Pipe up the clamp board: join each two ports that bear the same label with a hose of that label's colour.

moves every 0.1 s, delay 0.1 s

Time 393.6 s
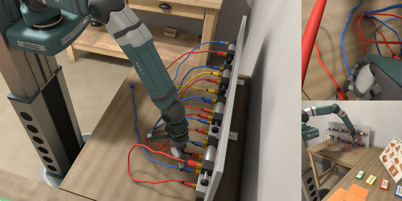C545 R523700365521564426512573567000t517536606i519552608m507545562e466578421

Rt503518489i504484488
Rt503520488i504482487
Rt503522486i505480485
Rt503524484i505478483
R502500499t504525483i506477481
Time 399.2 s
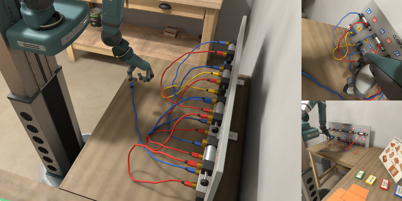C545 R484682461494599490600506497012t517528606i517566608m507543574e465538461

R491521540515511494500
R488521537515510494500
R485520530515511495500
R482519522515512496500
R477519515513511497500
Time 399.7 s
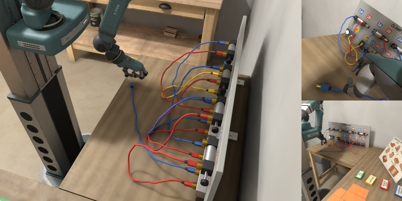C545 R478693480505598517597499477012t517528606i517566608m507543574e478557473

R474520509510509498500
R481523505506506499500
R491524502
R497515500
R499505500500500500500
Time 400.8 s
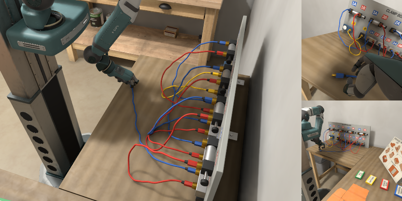C545 R470706484511595530594500465012t517528606i517566608m507543574e485583478

R508521503505504498500
R504518502
R501515501
R500509500
hold
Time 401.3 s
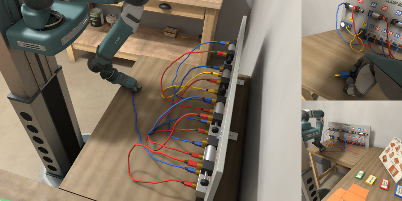C545 R474716486515592536592500460012t517528606i517566608m507543574e485594479

hold
Rt500504501i500495501
hold
hold
R500502500t500503500i501495500
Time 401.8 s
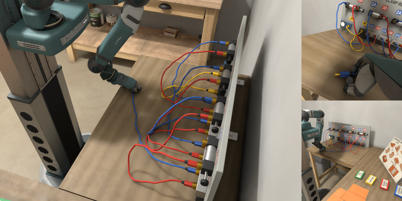C545 R474716486516592536592500460008t518530606i518563608m507543574e485594479

Ri501495500
Rt500503500i501495500
Rt499497500i500495500
Ri500495500
Rt500501499i500498499
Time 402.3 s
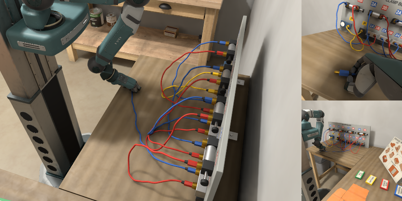C545 R474716486516592536592500460003t518532606i519557608m507543574e485594479

R499502500500500500500t501512495i502491494m500500498
Rt502521489i504484488m500500497
Rt503524486i505480485m500500497
Rt502519489i504483488m500500497
Rt501515493i503486492m500500497
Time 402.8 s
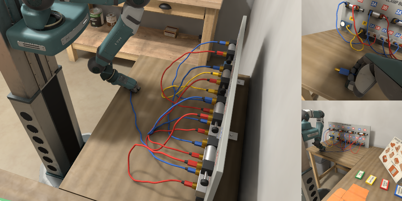C545 R474717486516592536592500460000t519537604i519553605m507543571e485595479

Rt500511495i502489494m500500497
Ri502489494m500500497
Rt501514493i503486492m500500497
R500497499t502517490i503483489m500500497
R500488497500501500500t502520488i504481487m500500497
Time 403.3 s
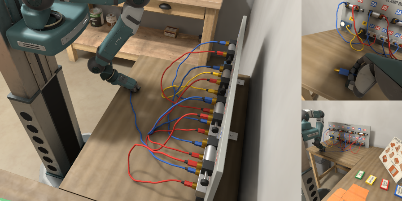C545 R474716486516592536592500460000t519537605i520554607m507543566e485595479

R502478493501504500500t502518489i504482488
R505471485502508501500t501515492i503485491m500501497
R508470478502511502500t500511495i502489494
R510475471503514503500
R512479467504517504500t501511494m500501500
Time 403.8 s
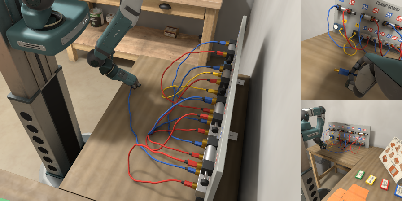C545 R476705480518592536587502451000t518537606i519553608m507544562e485581472

R513481465505517504500
R514482464505517503500t501513493i502487492
R514482463505517503500t501512494i502488493
R515480462505517503500
R515479460505517503500
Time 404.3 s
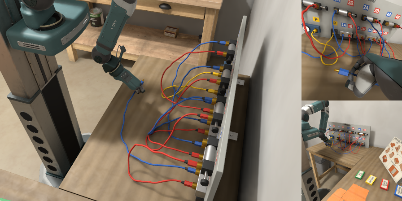C545 R483694462524590537567513427000t518537606i519553608m507545562e478562455

R515479459506517503500t501513493i503488492
R516479458506517504500t501512494i503489493
R516478456506517504500t501512493i503488492
R517478455507517504500t501515492i503486491
R516479455507517504500t501513493i503487492
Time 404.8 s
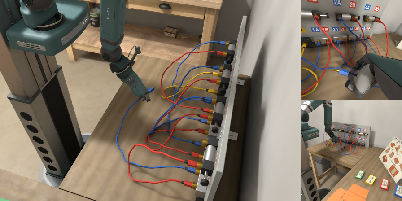C545 R492683441531587539539526412000t518537606i519553608m507545562e464543444

R515481455507516504500i503488492
R515482455508517504500
R514485456508517505500
R512487456508516505500i503488493
R512489456508516504500t501515492i503486491
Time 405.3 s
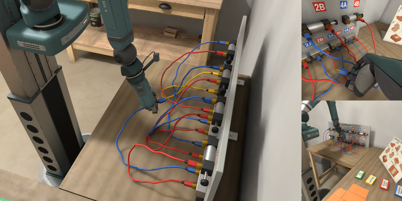C545 R501673418537584541508541409000t518537606i519553608m507545562e453535439

R511491457508517504500t502517490i504484489
R511493458508517504500t502519488i504482487
R510494458508517504500t503521486i505480485
R511494458508517504500t503523483i505478482
R512494459507516505500
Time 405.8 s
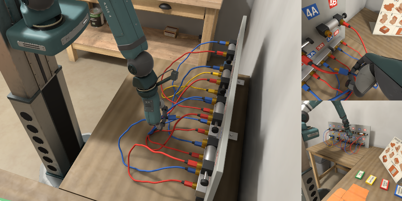C545 R508668395543581540476553419000t518538606i519553608m507545562e451538431

R515496461507514504500
R518498466505511504500t503523484
R521501477
R521503488
R513502496
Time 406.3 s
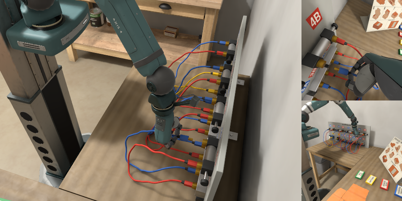C545 R517666376546580539455559433000t519538606i519553608m507545562e454550423

hold
Rt503521486i505479485
R499500500500500500500t502518489i504482488m500500499
Rt501514492i503486491m500501498
Rt501511494i503488493m500500499
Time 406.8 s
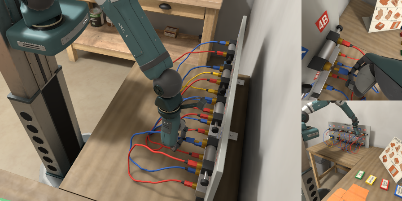C545 R520667375546580539456559433000t518538606i519553608m507545562e456552423

hold
Rm500500501
hold
Rm500500501
hold
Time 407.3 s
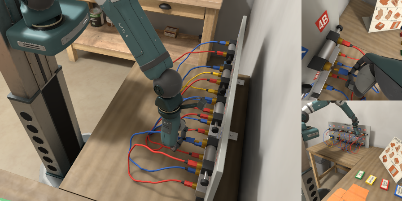C545 R520667375546580539456559433000t518537606i519553608m507546561e456552423

hold
R502498499
R504496498
R504497498
R504499499
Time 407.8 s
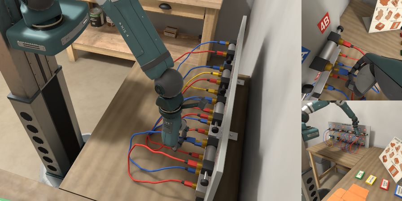C545 R521666375546580539456559433000t518537606i519553608m507545562e456552423

R504499499
R504500499m500500501
R504500499
R505500498
hold
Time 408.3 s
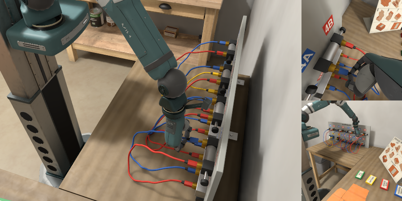C545 R523666374546580539456559433000t518537606i519553608m507545562e457554423

Rt501513492i503487491
Rt502516491i504485490
Rt502518489i504483488
Rt502520487i504481486
Rt503522485i505479484
Rt503524483i505477482
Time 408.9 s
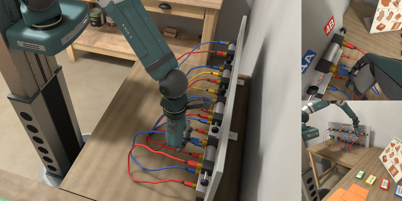C545 R524666374546579539456559433000t518538606i519553608m507545563e457554422

hold
R504498499
R508497499
R511496498
R512497497
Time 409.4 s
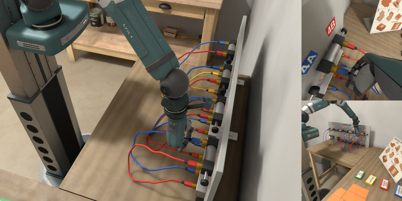C545 R525665374546579539456559433000t518538606i519553608m507545563e457555422

R513497496
R514497496
R514498496
Ri506476481
hold
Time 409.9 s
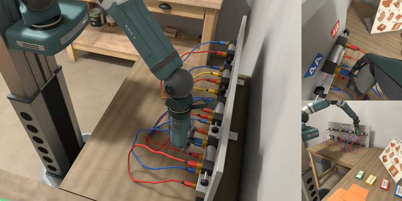C545 R527665373546579540455559433000t515539606i519554609m507545563e459557422

hold
R505498499
R502499500
R499500501
R497500502
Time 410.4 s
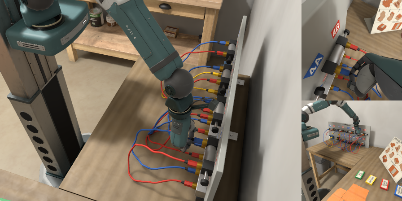C545 R527665373547579539455559433000t515539606i519554609m507545563e458556422

R497500502
hold
R498500501500499500500
hold
hold
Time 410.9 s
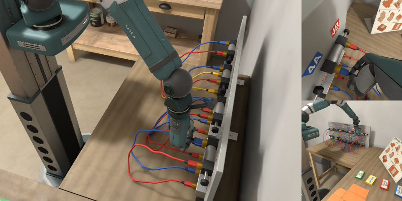C545 R527665374546579539456559432000t515539605i519553608m507545563e458555423

R498500501t506520487i505480484m500499501
R497500501t503505496i501495494m500499504
Rt501488501i498515499m499499508
R496498501t501483500i498522499m499499509
R493490497500501500500t499480502i497523500
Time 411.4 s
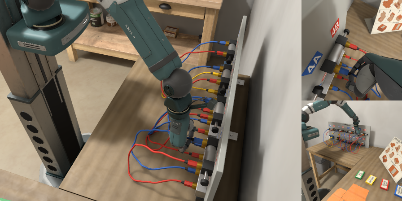C545 R526665374546580540456559432003t516534605i518560607m506544568e458555423

R491481495500502500500t500487501i499512500m500500504
R487473504t500495500i499503500
R480470516i500499500
R467472517500502500500
R455477511500504500500i500499500
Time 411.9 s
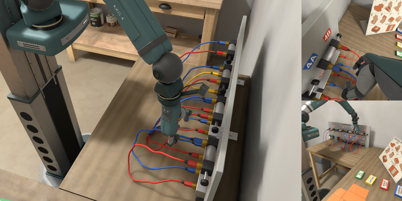C545 R518653377547579538455559433027t516518606i516576607m506544574e452544426

R452480506501506501500
R455481505501506501500
R464484506501504501500
R473487506500503501500
R485493503
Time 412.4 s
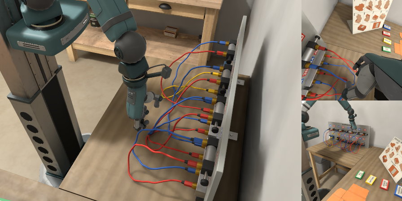C545 R496643381550579534449559438026t516518606i516575607m506544574e438528432

hold
R500500499
R501500499500500500500
hold
hold
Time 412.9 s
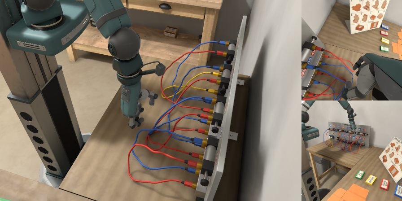C545 R494642381551579533448559438026t516518606i516575607m506544574e435525434

hold
hold
hold
hold
hold
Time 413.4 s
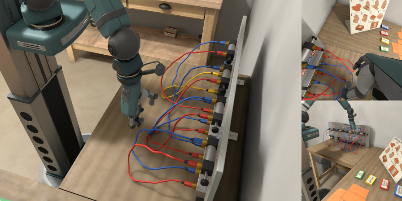C545 R494642381551579534448559438026t516518606i516575607m506544574e435525433

hold
hold
hold
hold
hold
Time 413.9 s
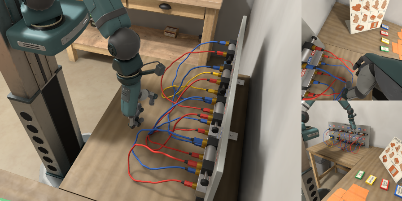C545 R494642381551579534448559438026t516518606i516575607m506544574e435525433

done
